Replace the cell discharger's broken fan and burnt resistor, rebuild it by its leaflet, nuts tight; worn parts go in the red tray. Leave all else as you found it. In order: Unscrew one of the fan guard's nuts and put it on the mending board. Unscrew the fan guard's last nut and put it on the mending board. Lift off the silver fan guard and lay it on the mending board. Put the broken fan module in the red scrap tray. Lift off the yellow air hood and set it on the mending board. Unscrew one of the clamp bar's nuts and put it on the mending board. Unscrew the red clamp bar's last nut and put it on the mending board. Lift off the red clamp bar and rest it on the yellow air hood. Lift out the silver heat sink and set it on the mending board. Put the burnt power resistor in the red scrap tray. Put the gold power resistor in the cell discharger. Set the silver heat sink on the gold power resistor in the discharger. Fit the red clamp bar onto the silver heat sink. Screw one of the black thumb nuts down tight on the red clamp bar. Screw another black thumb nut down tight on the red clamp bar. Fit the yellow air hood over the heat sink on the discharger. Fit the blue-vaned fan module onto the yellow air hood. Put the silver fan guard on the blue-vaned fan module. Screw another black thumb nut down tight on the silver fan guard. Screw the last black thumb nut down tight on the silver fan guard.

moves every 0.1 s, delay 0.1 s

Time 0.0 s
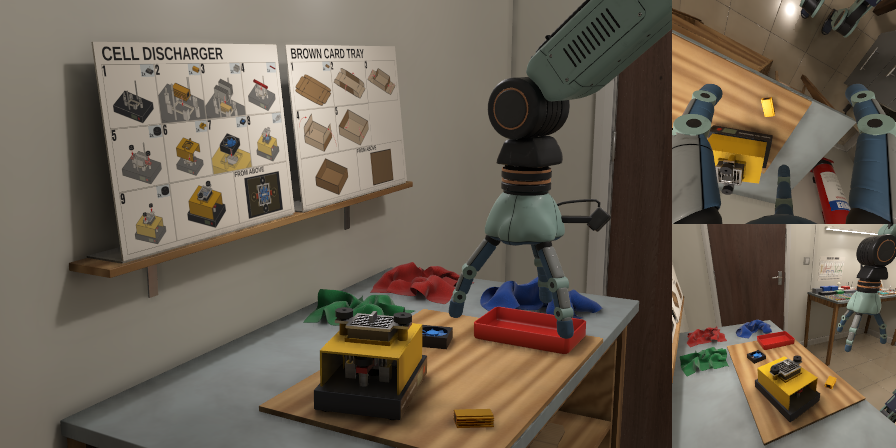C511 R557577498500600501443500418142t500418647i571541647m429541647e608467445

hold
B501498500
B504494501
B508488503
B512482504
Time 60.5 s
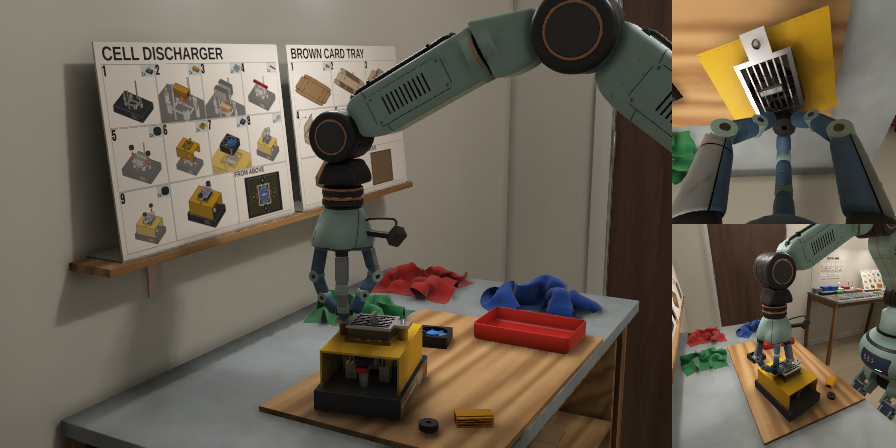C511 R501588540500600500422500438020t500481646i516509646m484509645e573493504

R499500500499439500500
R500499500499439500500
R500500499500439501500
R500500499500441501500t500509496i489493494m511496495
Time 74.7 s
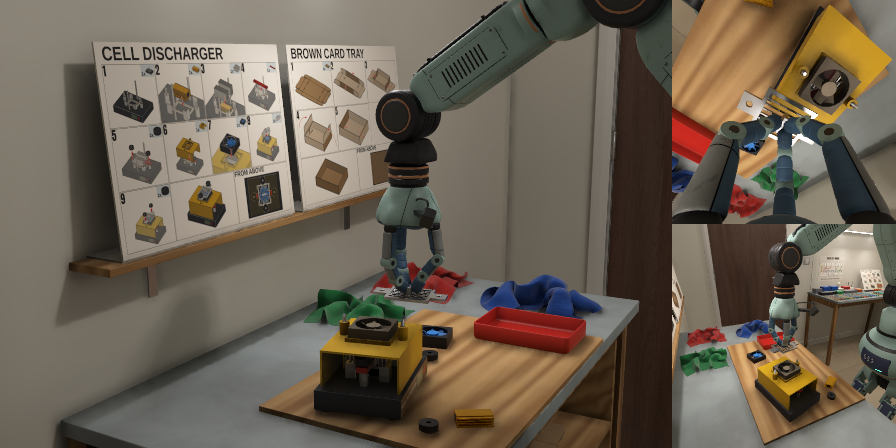C511 R528583550500600500404500529002t500489646i506505644m493505644e589479505

R538531530t500517490i492486492m510488492
R538531529
R537530528
R537530528t500516492i485490489m514491490
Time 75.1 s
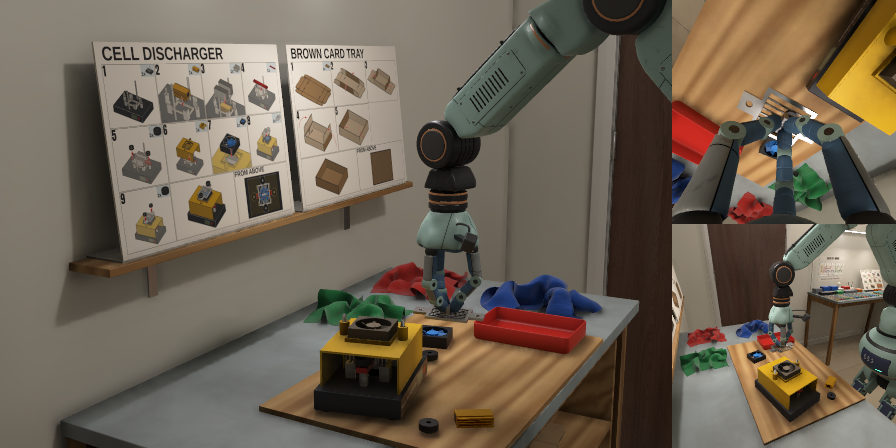C511 R546597564500600499404500529002t500488646i506505645m493505644e593482515

R534529527
R530526523501501500500
R521526516
R510524508
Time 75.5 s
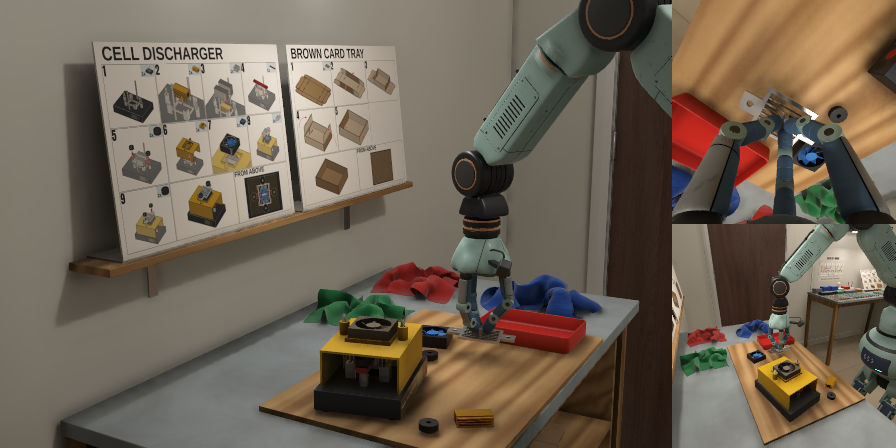C511 R559608574500600500404500529002t500489646i505505644m494505644e595486522

R502517502
R500511500t500512494i489491492m511492492
R500504500500500500500t500504498i496497498m504497498
Rt500499500i501500500m499500500
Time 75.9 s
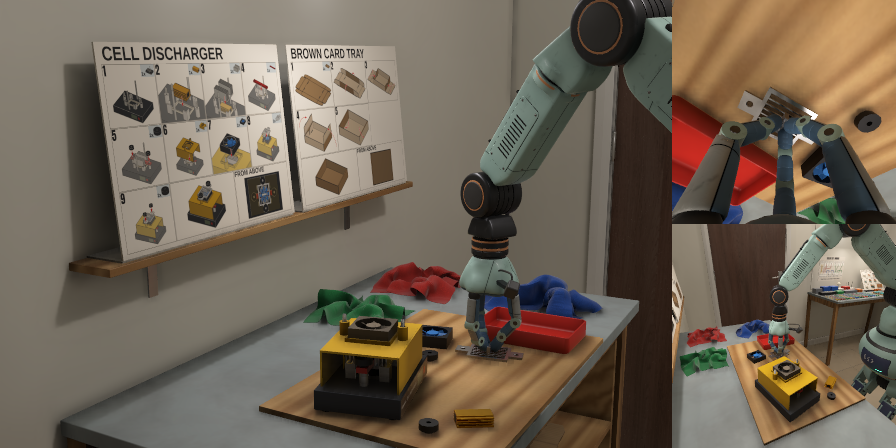C511 R561616576500600500405500530002t500489646i505505645m494505644e594490526

Rt500497500i503501500m497501500
Rt500495500i504502500m496502500
Rt500493500i509503501m493503501
Rt500495500i509503501m493503501
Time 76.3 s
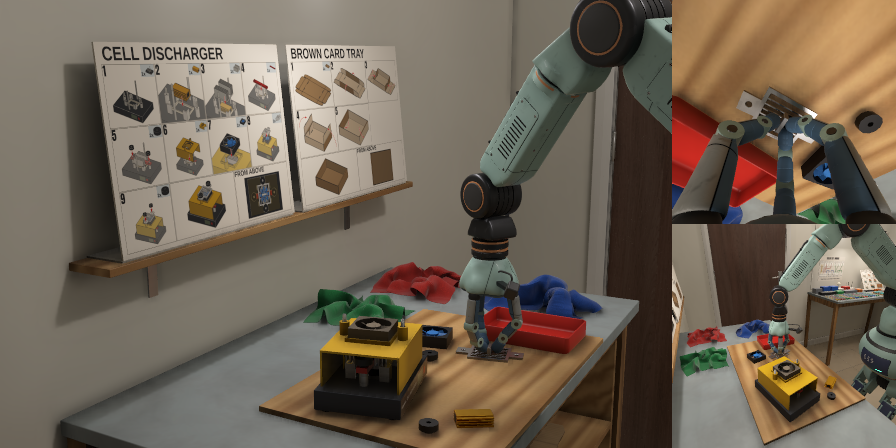C511 R562616576500600500405500530010t500484647i508508645m491507645e593491526

Ri506502501
R500497500m497501501
R499489499i501500501m498500501
R495481496500503500500t500492500i509504501m491504501
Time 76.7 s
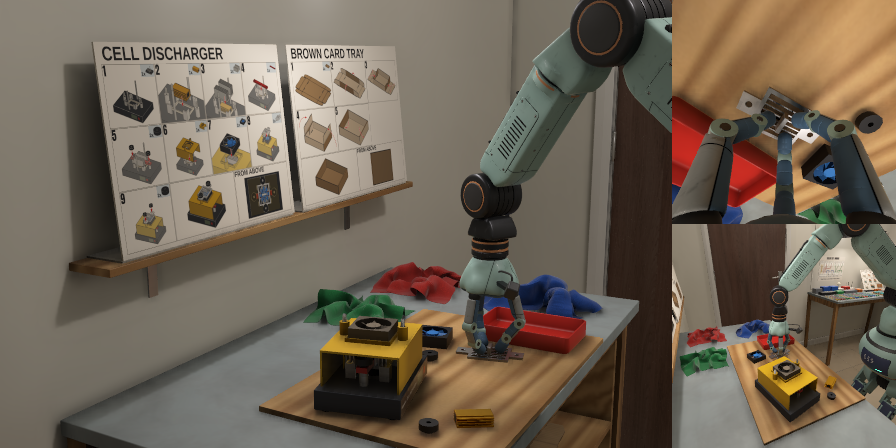C511 R562615576500600500405500530021t500480647i515510646m484510646e594489525

R486474489500513500500t500480500i519510500m482510500
R476470481500523500500t500469500i527515500m473515500
R468469475500531499500i522513500m478513500
R465472473500534499500
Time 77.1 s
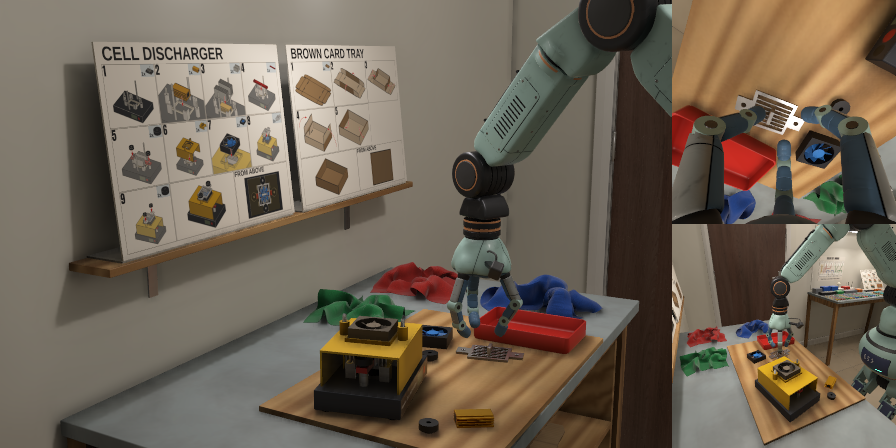C511 R554604570500600500414500552068t500456647i536521647m465521647e594483517

R463472471500535500500
R464473471500534500500
R464472471499535500500
R463474471499536500500m499500500
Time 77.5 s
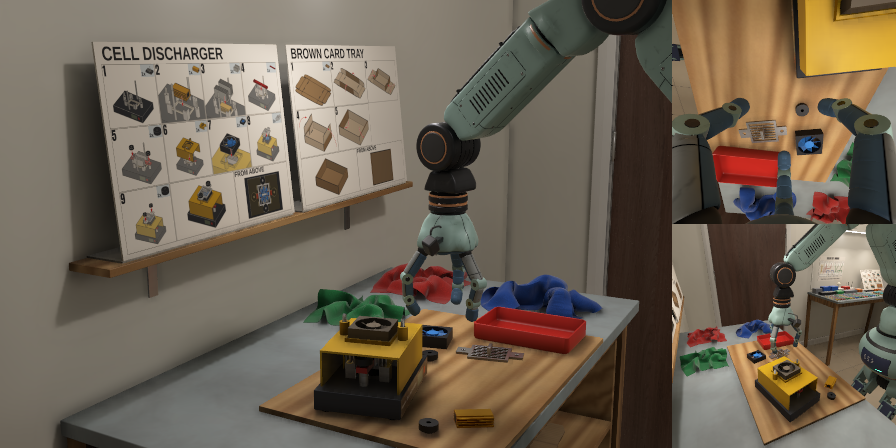C511 R540593559501600501446500584087t500448647i544526647m456526647e592481510

R461479470500536500500
R461486470500534500500
R462495470500533501500
R466503473500529501500
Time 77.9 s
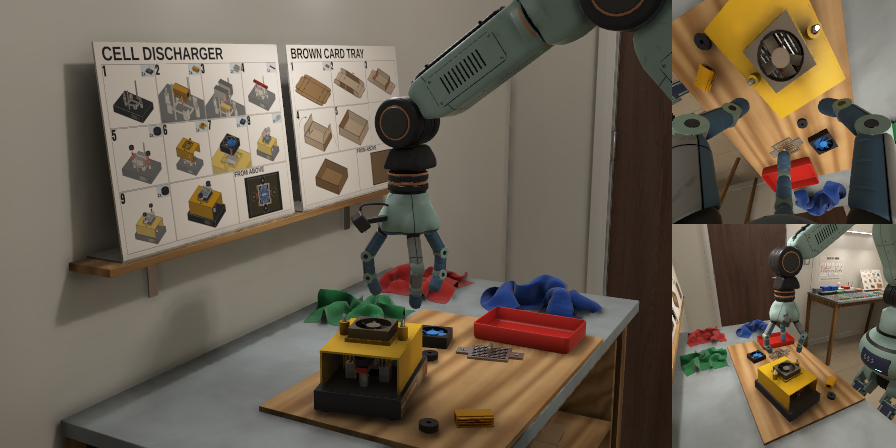C511 R522583545501600500502500600087t500448647i544526647m455526647e585481503

R475505480500521500500
R485503488500513500500
R493501494
hold
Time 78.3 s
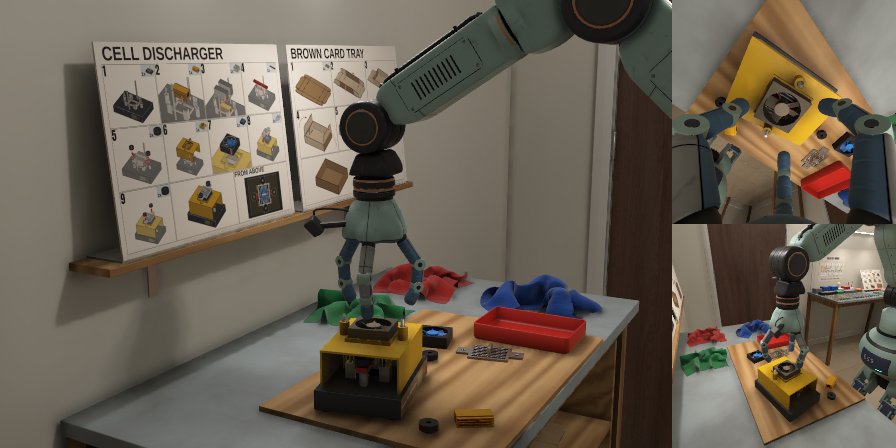C511 R512585537501600500528499596087t500448647i544526647m455526647e581484501

R501501500499500501500
hold
R500500501500500500500
hold
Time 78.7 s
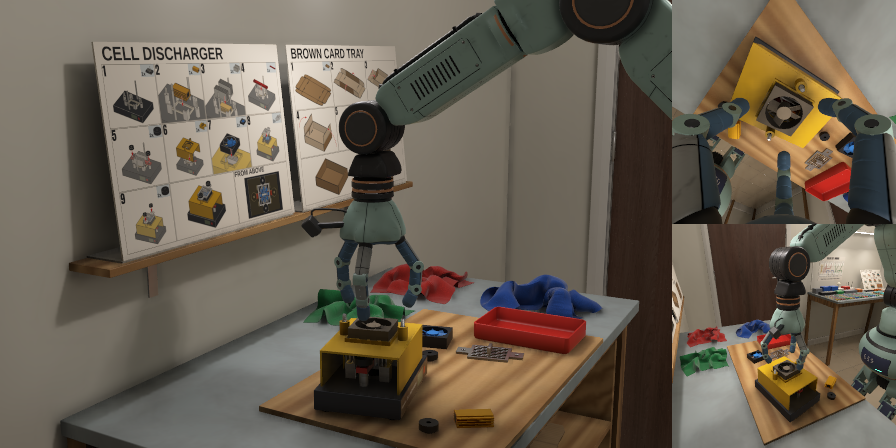C511 R512585537500600500529500596087t500448647i544526647m455526647e581484501

hold
R500508499
R500515499
R500517500500501500500
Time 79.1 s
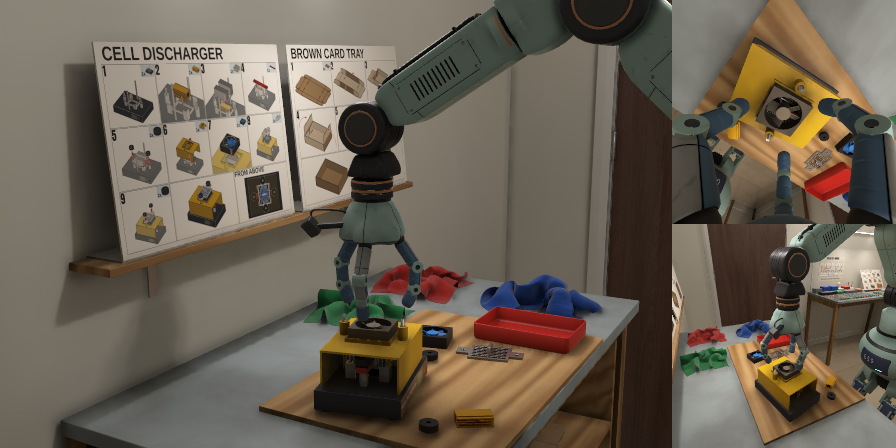C511 R512586537500600500529500596087t500448647i544526647m455526647e581484501

R500515500t500505500i496497500m504498500
R500509500
R500504500t500505500m504498500
Rt500505500i496498500m504498500
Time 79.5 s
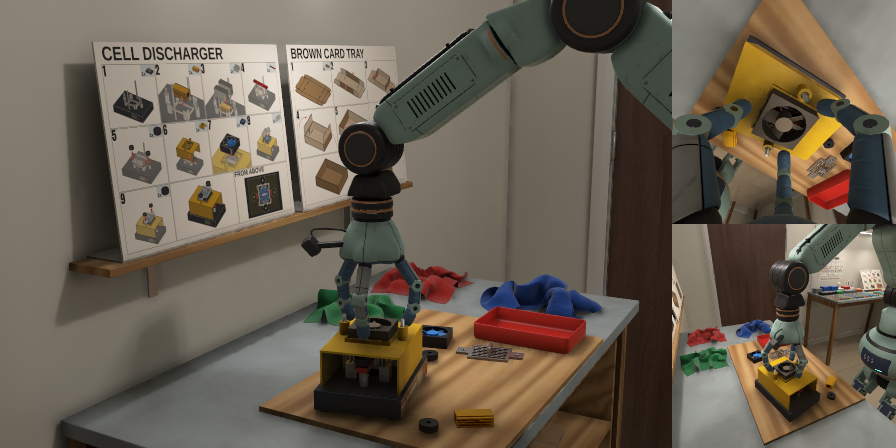C511 R512593537500600500530500595080t500452647i542524647m458524647e579487502

R501501500t500505500i496498500m504497500
R500501500t500505500i496498500m504497500
R500502500t500505500i495498500m504497500
Rt500505500i495497500m505498500
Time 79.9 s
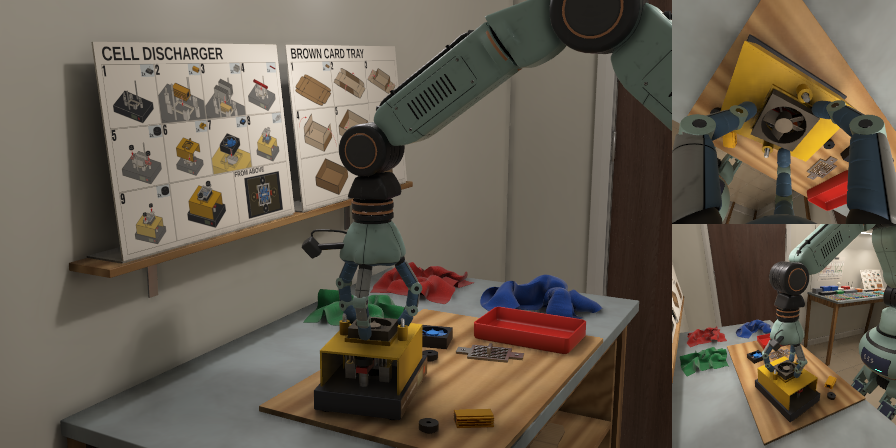C511 R512593537500600500530500595071t500457647i538522647m462522647e579487502

Rt500505500i499500500m501500500
R500501500t500505500
R500502500t500505500
Rt500503499i494497499m506497499
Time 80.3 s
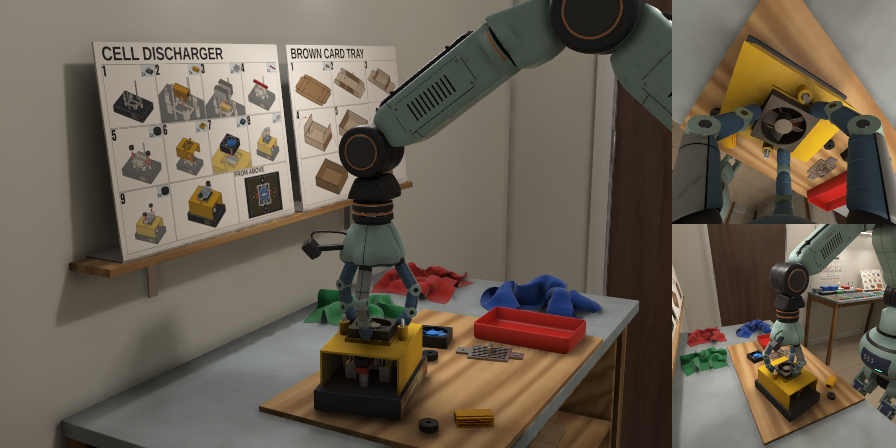C511 R512593537500600500530500595065t500463647i537521647m463521647e578487502

Rt500508497i485491496m515492496
Rt500514495i478487493m523488493
Rt500516495i477487492m523488492
R500499500i478489493m522489493
R500493500
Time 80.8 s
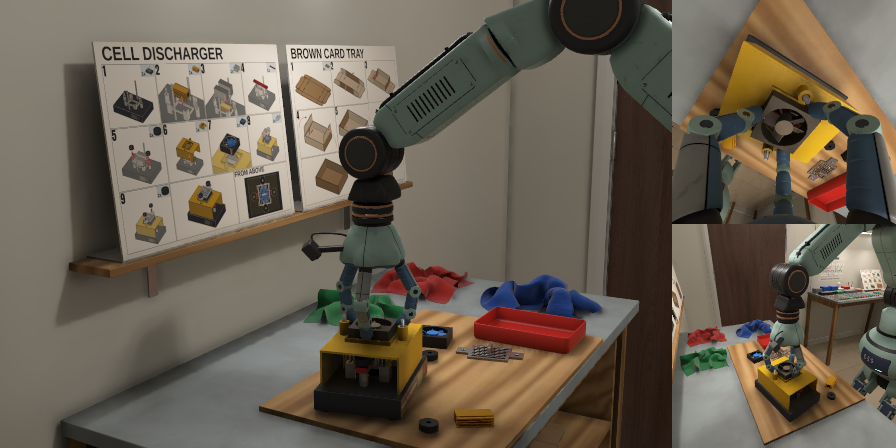C511 R512594537500600500530500595060t500465646i535519646m465519646e578487502

R500485500
R502476501i478489493
R506472504
R516479513500501500500
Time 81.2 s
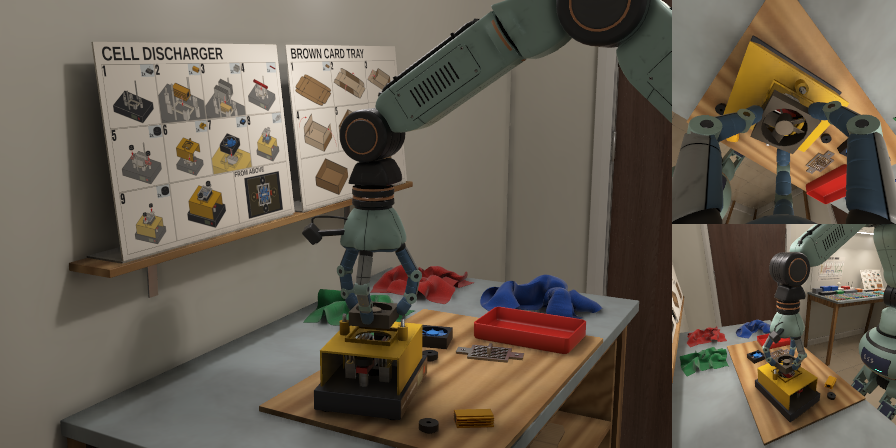C511 R512586537500600500530500595060t500465646i535519646m465519646e580485501

R527491522500503500500
R537503529500504500500
R542510532500504500500
R544513533500504499500
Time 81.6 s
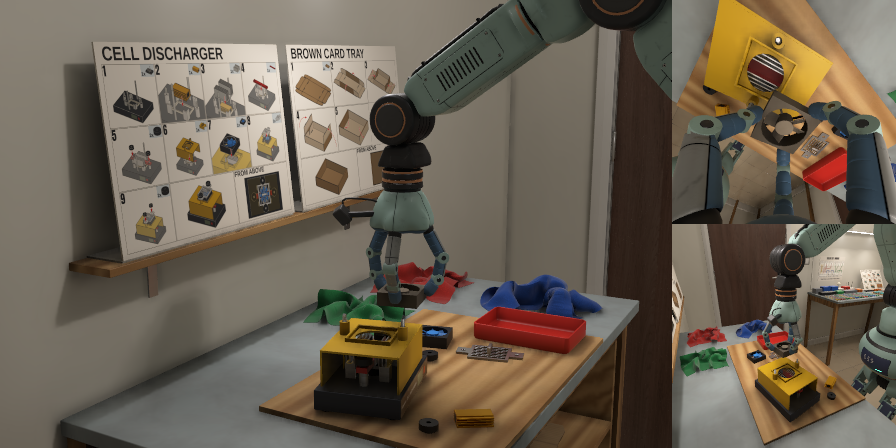C511 R525584547499600500534500594060t500465646i535519646m465519646e588480503

R544514534500504499500i477490493m523490493
R543515533500504499500
R545516534500505499500
R544515534500504500500
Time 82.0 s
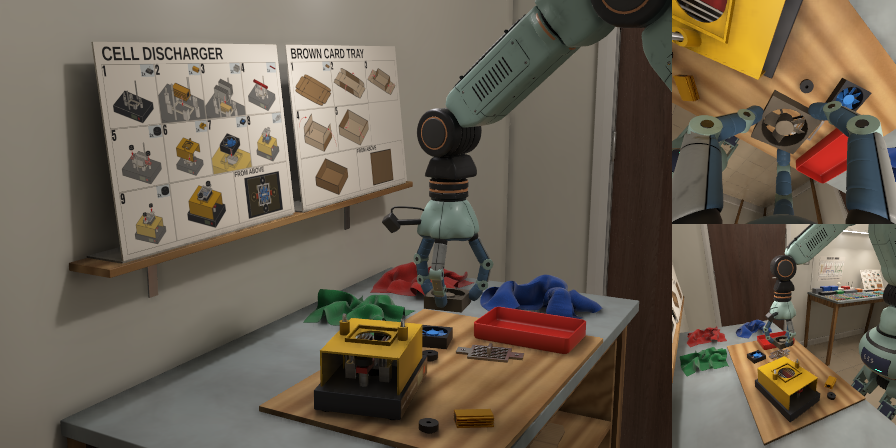C511 R544590562500600499540501592060t500466646i535519646m465520646e594479509

R544515534501504500500
R544515533501504499500
R543515533500504499500
R544516534500505500500
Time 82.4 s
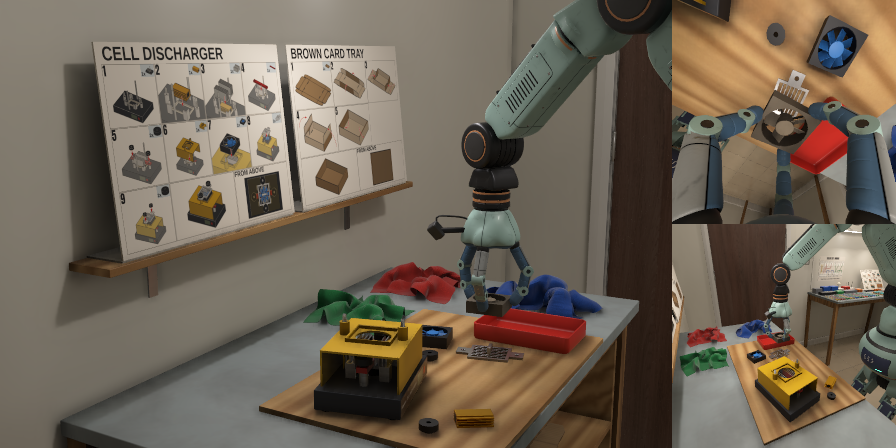C511 R566598578500600499546501589060t500466646i535520646m465520646e600481520

R543515534501505500500
R541514532501504499500
R538513529501503499500
R529510522501503500500
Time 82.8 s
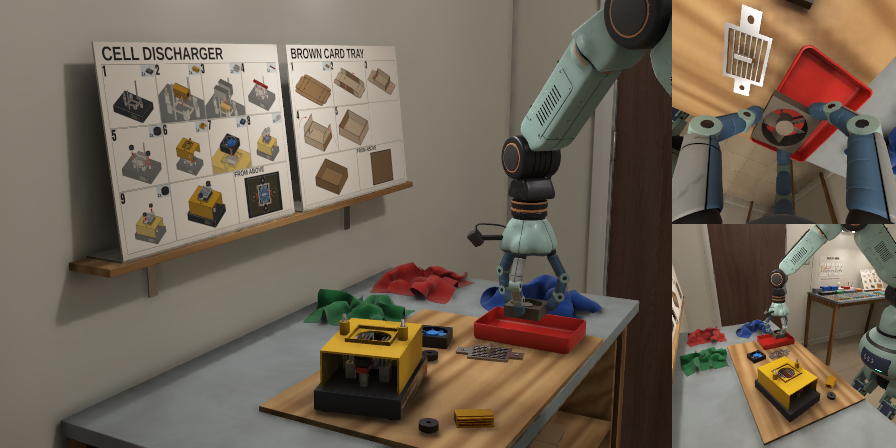C511 R584604592500600499552500586060t500466646i535520646m465520646e606486529

R519507514
R509503507i476491493m523490493
R503501502500500499500
hold
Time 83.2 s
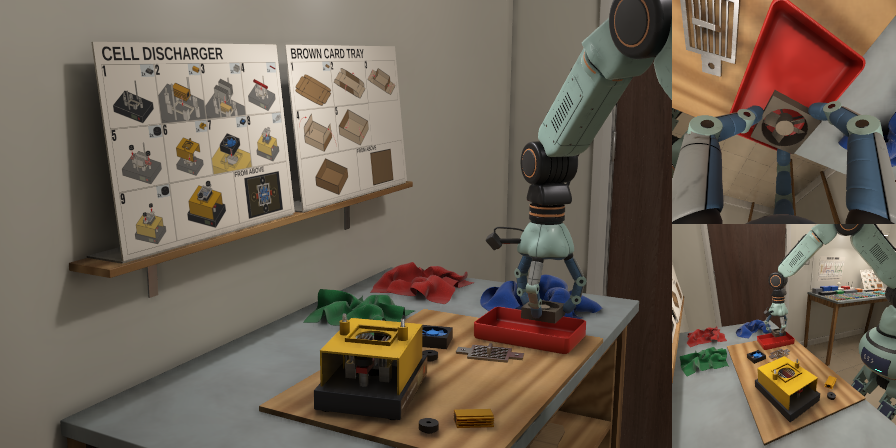C511 R590606596500600500553500585060t500466646i535520646m465520646e608488532

R499500500
R500501500
R501506500
R503512499500499501500
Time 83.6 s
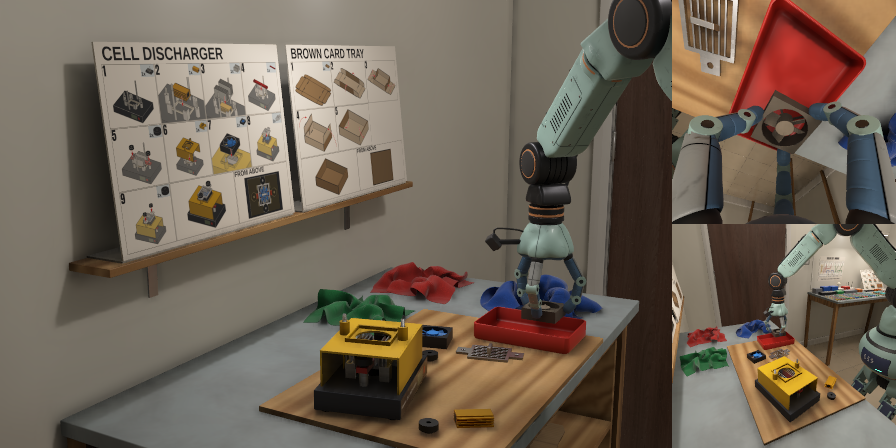C511 R590607596501600500553500585060t500466646i535520646m465520646e608488533

R502516499
R501517500t500514496m524491493
R500513500
R500508500t500510497i482492495m518493495
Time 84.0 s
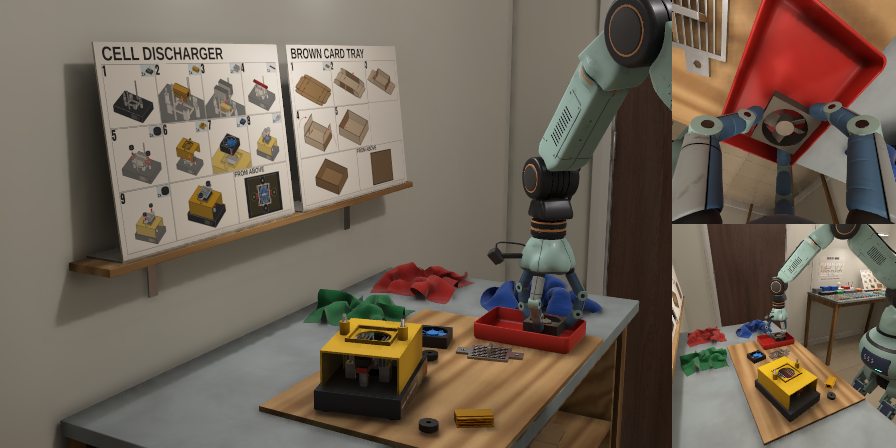C511 R590613596500600499552501585060t500466646i535520646m465520646e608491535

Rt500503499i493497499m506497499
Rt500499500i501500500m499500500
Rt500497500i502501500m497501500
Rt500495500i504502500m496502500
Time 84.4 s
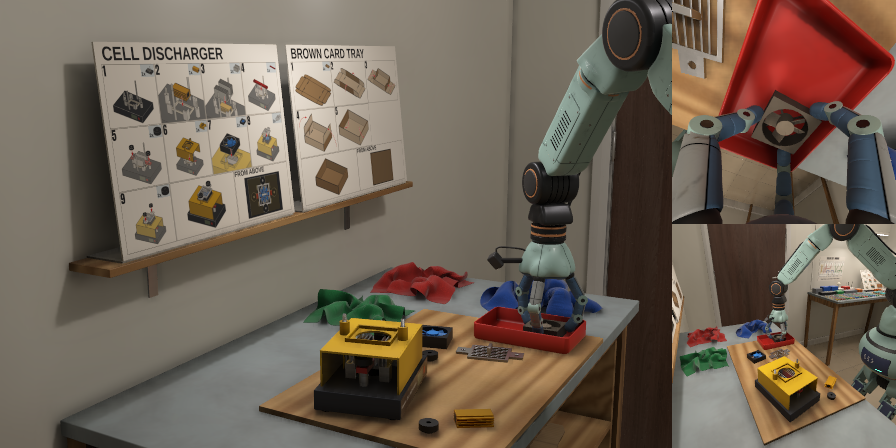C511 R590615596500600500552501585065t500464646i537521647m463521646e607492536

Rt500489500i506504500m494503500
Ri504503500m496503500
Rt500494500i501501500m500501500
R499496500i499499500
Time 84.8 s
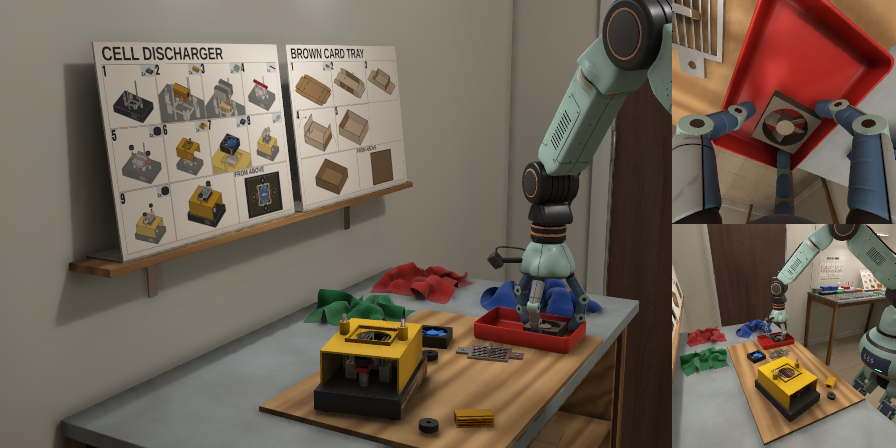C511 R590615596500600500552501585078t500455646i541524647m458524646e607492536

R499488499m502499500
R495478496t500489501i508504500m492504500
R487469489500498500500t500478501i519511500m481511500
R478463483500497500500t500468500i528516500m472516500
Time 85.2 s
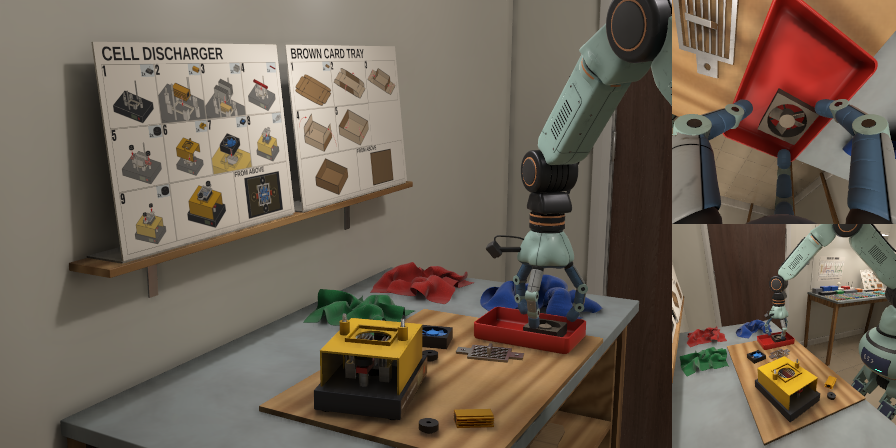C511 R587606594499600500551500586095t500444647i548527647m452527647e607487530

R472462478499497500500t500474499i526515498m474515498
R468463475499497500500
R466466474500496500500t500491498
R463470472500496500500
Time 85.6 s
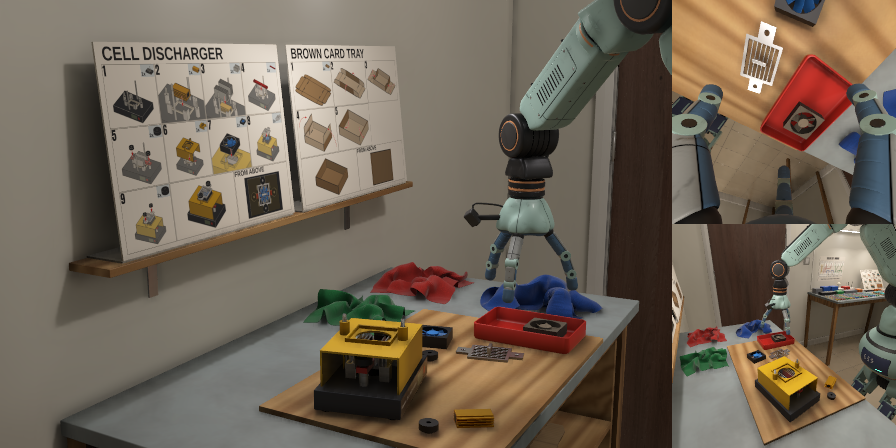C511 R574590583500600500547500588142t500417646i573542646m427542645e605478518

R461479470499497500500t500497499
R458488468499497500500t500500499
R456495466499496500500t500501500
R457498466500496500500
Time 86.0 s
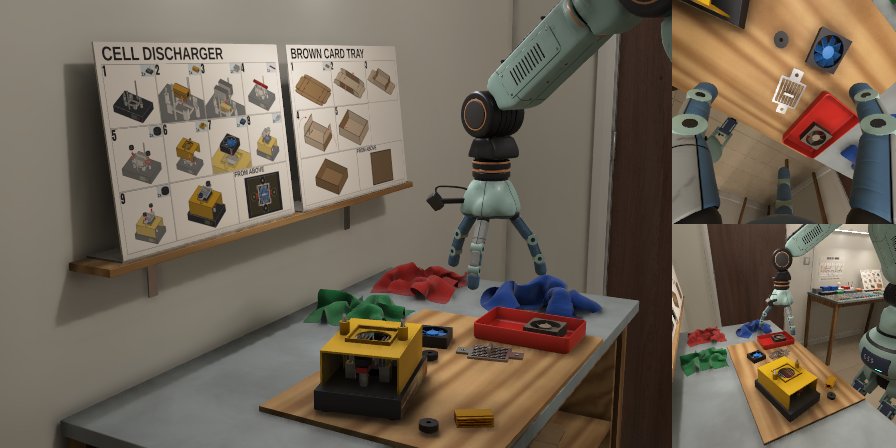C511 R558584571500600500543500590142t500415645i573542645m427542645e602476512

R457500466500496500500
R455500466500496501500
R456501466499497501500
R456503466499497500500
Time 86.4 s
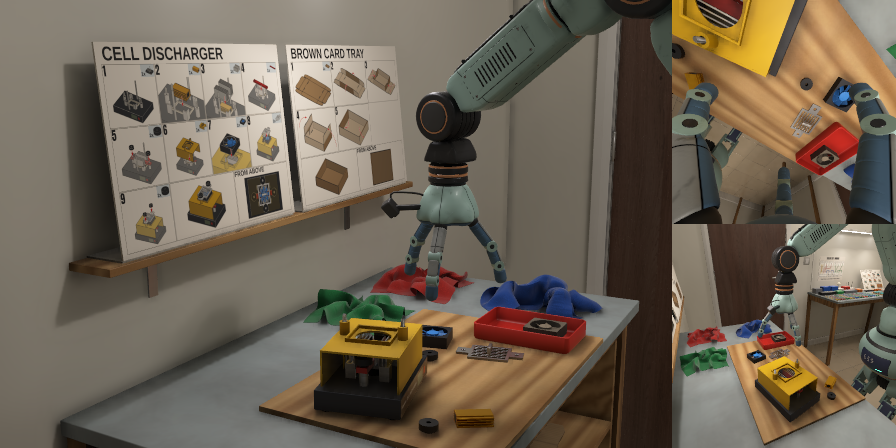C511 R539583557500600500538500593142t500415645i573542645m427542645e596476506

R456506466499496500500
R458509468500496501500
R461512469500497501500
R466512473500497501500
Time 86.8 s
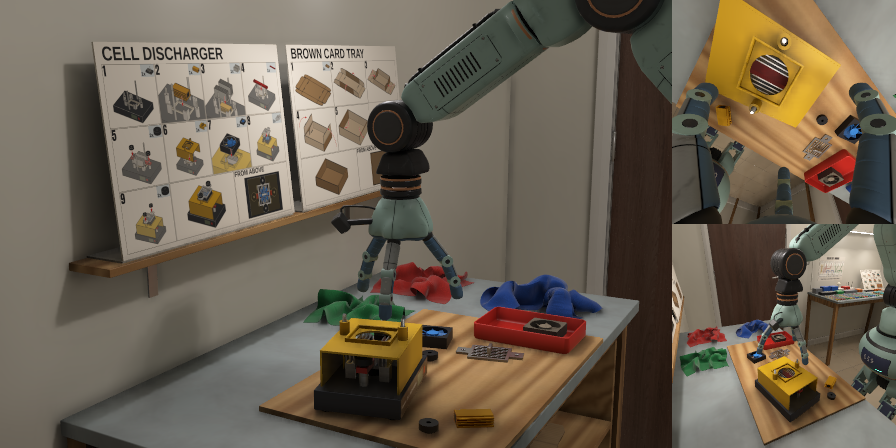C511 R521586542501600500533500594142t500415645i573542645m427542645e586481503

R475510481
R486506489
R494503495
hold
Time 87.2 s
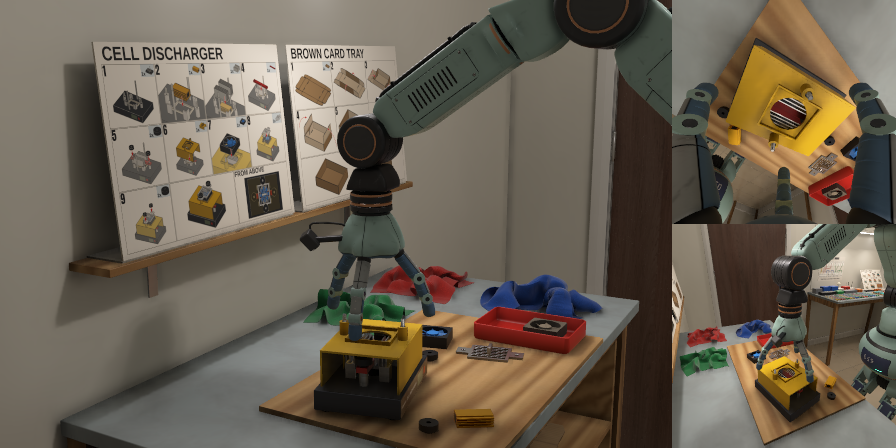C511 R511590535500600500531500595142t500415645i573542645m427542645e579485501

R500500500500499500500
hold
hold
R500508500
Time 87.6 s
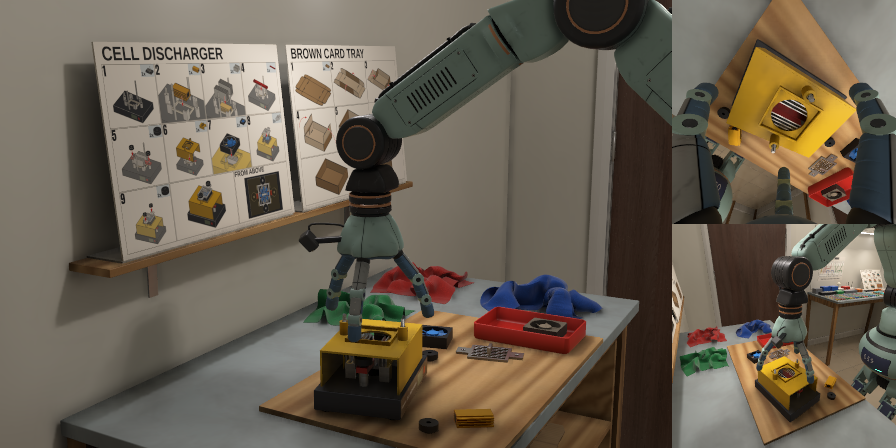C511 R511590535500600500530500595142t500415645i573542645m427542645e579485501

R500516500
R500518500
R500515500t500507501i495497501m504498501
R500509500
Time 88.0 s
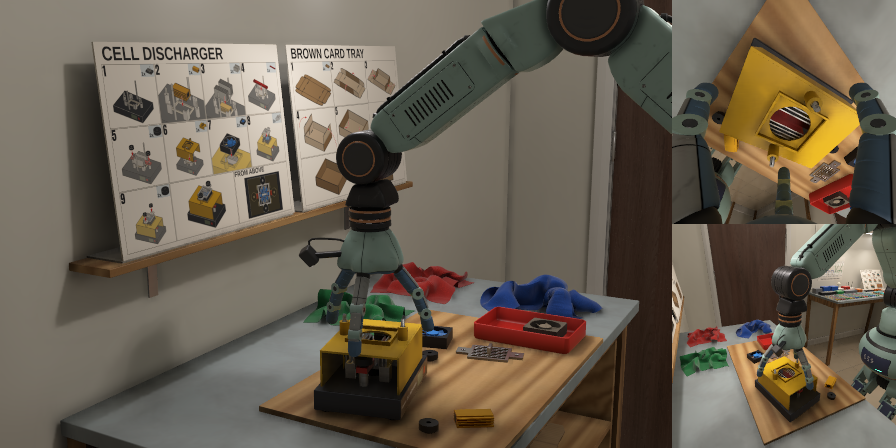C511 R511597535500600500530500595142t500417645i572542646m427542645e577488502

Rt500505501
R500501500t500505501i495497501m506497501
R500501500i495497500
R500502500t500504500m505497500
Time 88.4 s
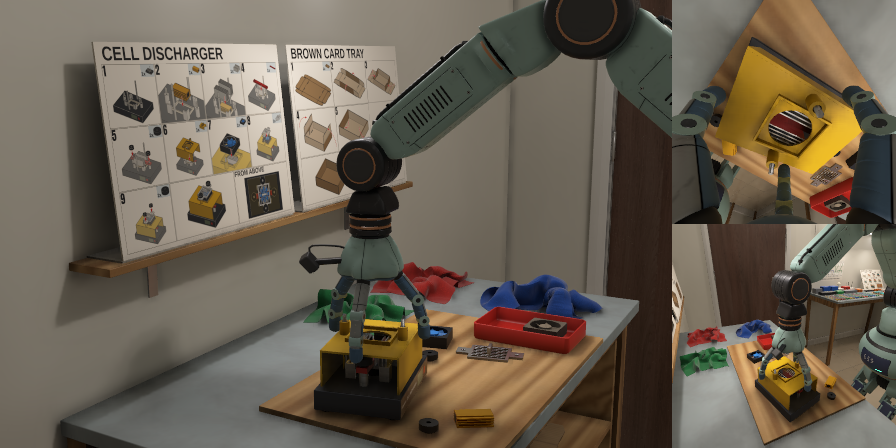C511 R511598535500600500530500595135t500424647i565538647m434538647e577488502

Rt500503500i496498500m504498500
R500501500i496498500m504498500
R500501500t500501501i496498501m504498501
Rt500508502i487493503m513492503
R500501500t500516503i478487503m522487503
Rt500518503i475486503m525486503
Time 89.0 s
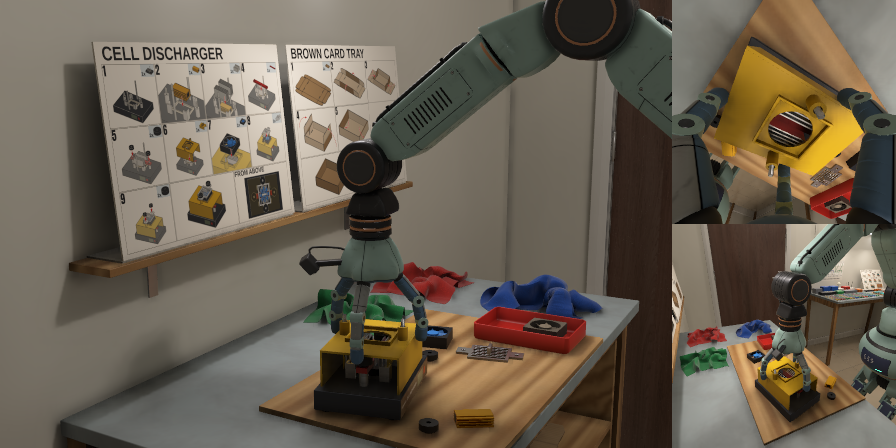C511 R511598535500600500530500595129t500427647i562535647m437536647e577489502

hold
R500500500
R500495500m525488503
R500487500i475489502
R500476501
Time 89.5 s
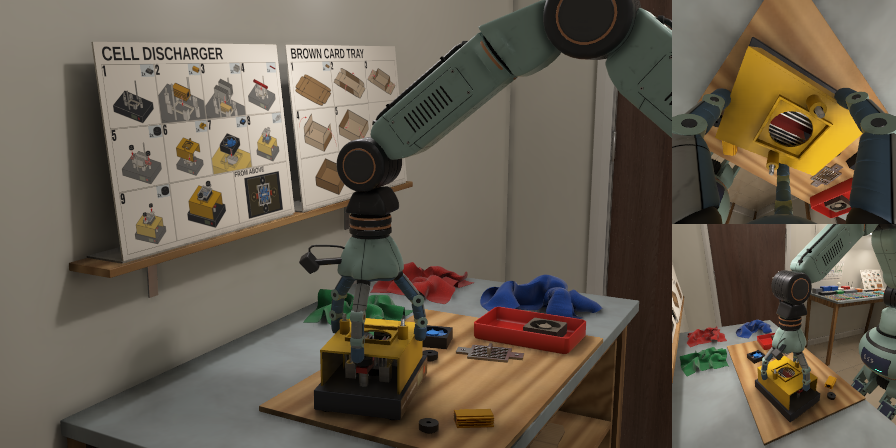C511 R511597535500600500530500595126t500428648i562534647m438535647e577488502

R500467500
R501461500
R503459501
R510463503
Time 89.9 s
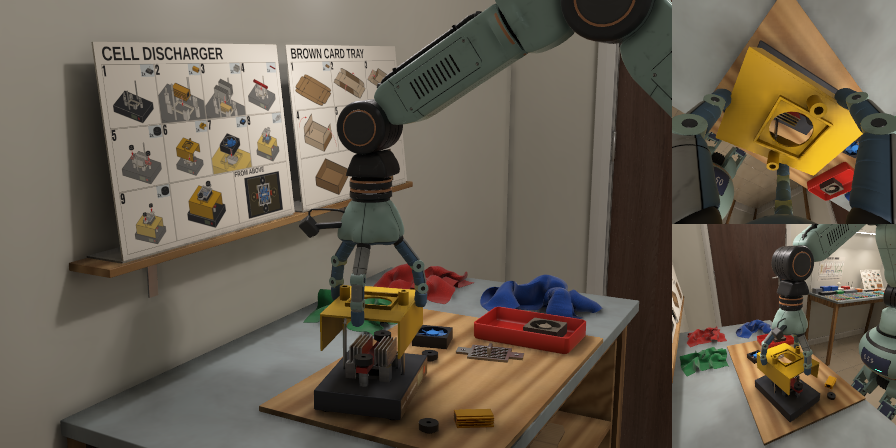C511 R512580535500600500530500595126t500429648i562534647m437535647e583482499

R520470506
R534481510
R545491513t500515502m526489502
R549500513
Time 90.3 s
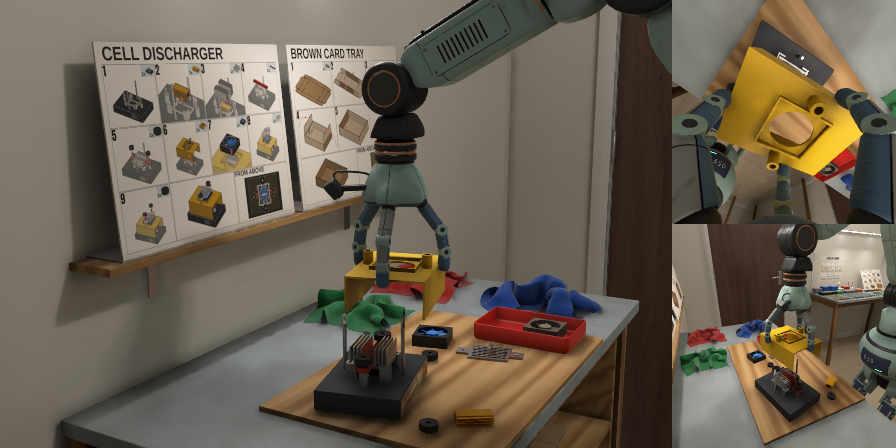C511 R525572539500600500530500595126t500429648i562534647m437535647e593474497

R549506513499500499500
R544518512
R538530510
R529540507
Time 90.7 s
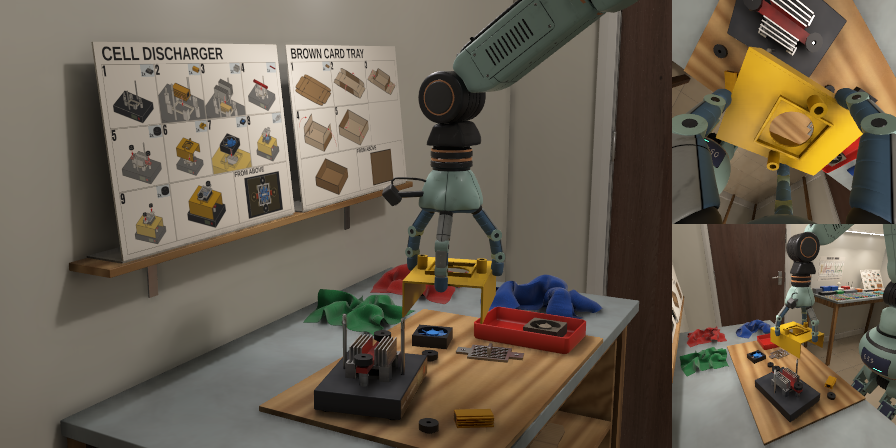C511 R544579544500600499530501595126t500429648i562534647m438535647e601470498

R522546505
R517544504
R514539504i474489502m526490502
R508532502
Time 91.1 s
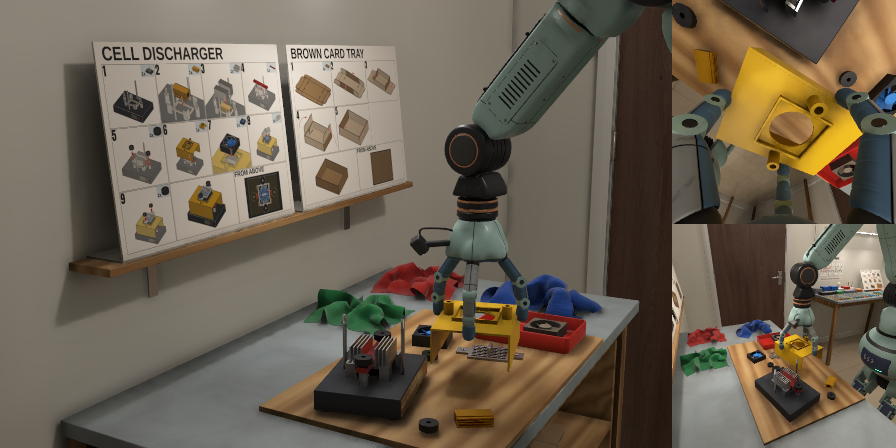C511 R552599546501600499530501595126t500429648i562534647m438535647e597475504

R503526501
R501517500
R500511500t500511501i480492502m520492502
Rt500504501i493497502m507497502
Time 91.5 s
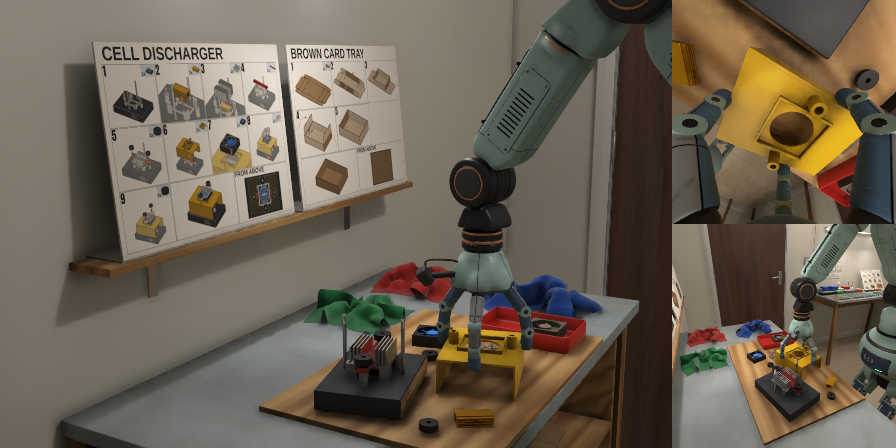C511 R553607546501600499530501595126t500429648i562534647m438535647e594478507

Rt500499500i501501500m499500500
R500501500t500496500i503502500m498501500
Rt500495500i504502500m496502500
R500500500t500491499i508505500m492506499
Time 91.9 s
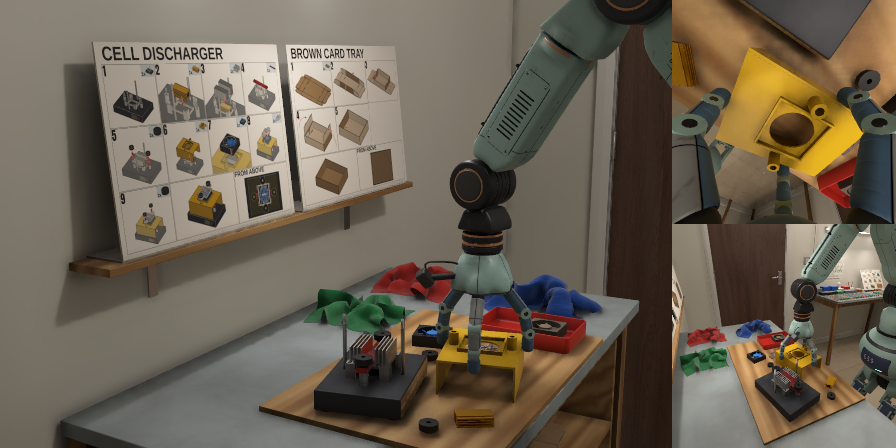C511 R553607546501600499530500595132t500426648i565536647m435536647e593478507

Ri506504500m494504500
Ri503503500
R500498500i500501500
R500490500m501500500
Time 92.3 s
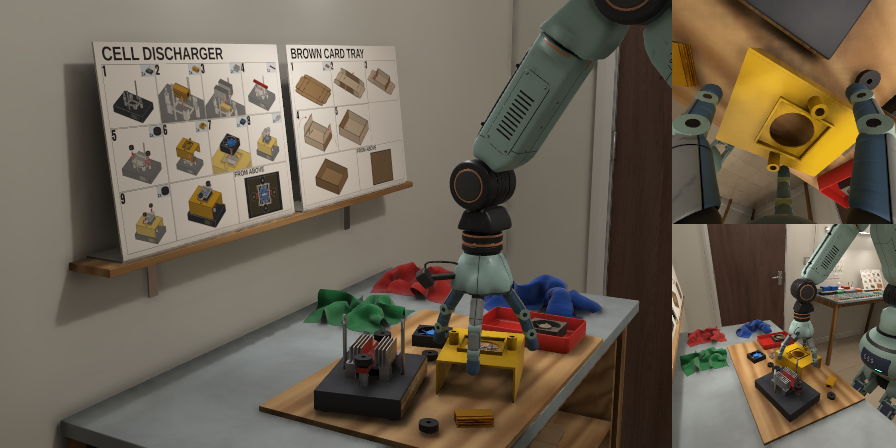C511 R553607546501600499530500595142t500418647i571541647m428541647e594478507

R499481499t500506500i495497500m506497500
R497475498500505500500t500512500i490494500m511494500
R495474498500510500500t500511500i490495500
R493474497500513500500t500509499i491495499m509495499
